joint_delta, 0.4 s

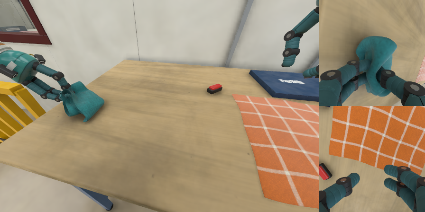R joints 88 55 -71 91 93 -89 -147, 500 -178 168, -1 1 -100, -93 -38 0, 37, tips 0 -27 145, 12 27 147, -12 26 147. L joints 38 94 -63 94 -30 45 -98, 393 397 53, 24 -64 -73, 26 -68 68, 3, tips 0 11 147, 12 -8 147, -12 -10 146. Torso joints 483. Base. Head 18 39. Camera 190 26 249, 74 24 -63, 31 -95 0

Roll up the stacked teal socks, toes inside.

R500500500500500500500501t500500500i500500500m500500500 L469493513478548504447497t500483492i500512495m500510496 E500500
